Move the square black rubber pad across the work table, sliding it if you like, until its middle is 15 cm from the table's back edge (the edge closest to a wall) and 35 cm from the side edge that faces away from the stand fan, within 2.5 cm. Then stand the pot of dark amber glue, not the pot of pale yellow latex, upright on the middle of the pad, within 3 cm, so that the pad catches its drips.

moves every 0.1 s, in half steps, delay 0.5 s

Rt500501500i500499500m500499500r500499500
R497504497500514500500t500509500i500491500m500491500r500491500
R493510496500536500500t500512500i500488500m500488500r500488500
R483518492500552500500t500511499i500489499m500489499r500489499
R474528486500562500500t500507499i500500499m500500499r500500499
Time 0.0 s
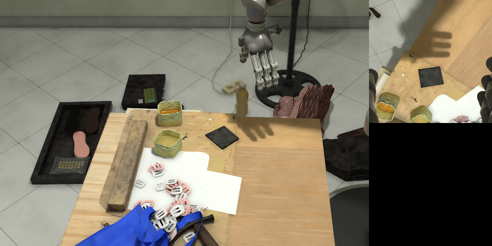C540 R543751619500600500538500408152t500408676i530590678m500590678r470590678e626642583

R467538479500570500500t500503501i500499500m500499500r500499500
R460546475501576501500t500498500i500497500m500497500r500497500
R457552475501580501500t500501500
R457554475500582500500t500503499
R459554477500584500500t500509501i500496501m500496501r500496501
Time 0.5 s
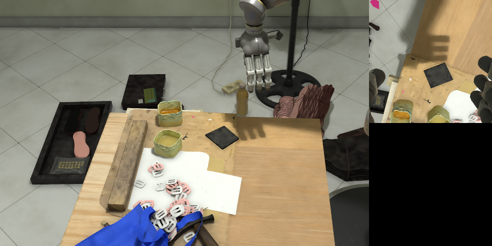C540 R540754617500600500509500400134t500420676i530577678m500577678r470577678e623642583

R461556477501586501500t500501500i500499500m500499500r500499500
R463556478501588501500t500506502i500495501m500495501r500495501
R463560478500590500500t500499500i500500499m500500499r500500499e447532491
R464562479500590500500t500499499i500502500m500502500r500502500e447536491
R467564482501590501500
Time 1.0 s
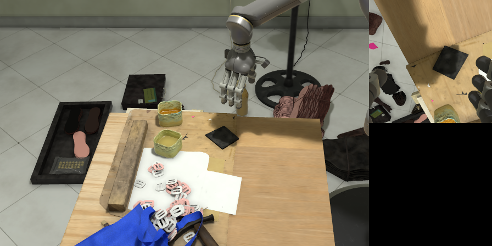C540 R528770610501600500431500428128t500423676i530574678m500574678r470574678e607650582

R470566482501588501500i500502500m500502500r500502500
R474568484500584500500
R476566488501578501500
R480558489501574501500
R484550490500568503500
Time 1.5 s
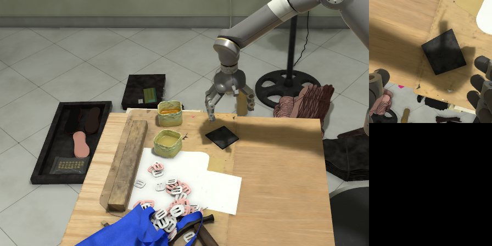C540 R518787605501600500400501506127t500424676i530574678m500574678r470574678e592659578

R490542493500558503500
R493530496500544500500
R497520497500524500500
R499512499
hold
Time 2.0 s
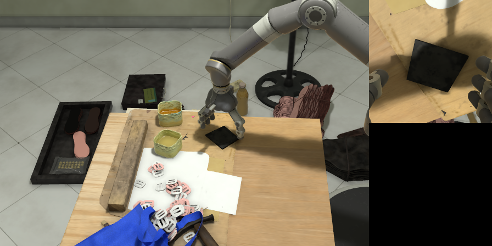C540 R511804601501600499431502573127t500424676i530575678m500575678r470574678e579670573

hold
R500500500500500500500
hold
R503500500
R506502503
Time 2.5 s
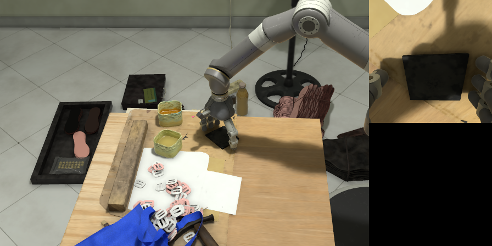C540 R510809600501600499448502586127t500424676i530575678m500575678r470574678e576674571

R509502505
R509504505
R507506504501500501500
R504508504
R503510503
R501512501
R500510500
